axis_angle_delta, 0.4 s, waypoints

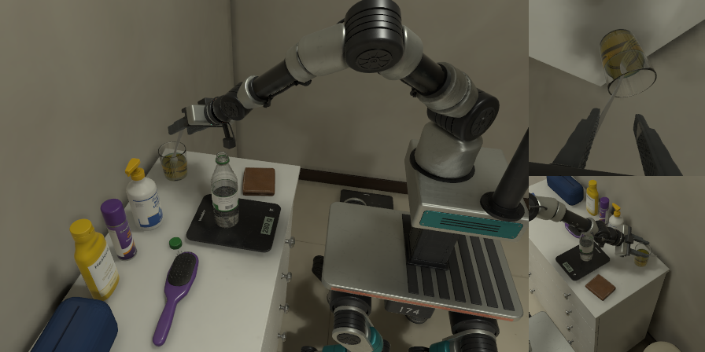R 726 -13 143, 73 -32 -60, 61 70 37, 50. Camera 311 866 772, 15 -75 -65, -98 -20 1

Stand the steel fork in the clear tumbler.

position: -5.2 2.3 9.5; rotation: -0.60 0.74 -0.30 0.1
